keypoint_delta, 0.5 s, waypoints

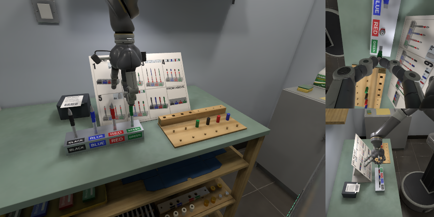R -109 233 525, 2 100 -6, -43 6 90, 1, tips 0 -15 176, 30 125 157, 0 9 176, -30 125 157. Camera 389, 1 46 89, 100 -3 0

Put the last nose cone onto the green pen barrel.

R511501499468501507505501496t500505497m500485495r500501501
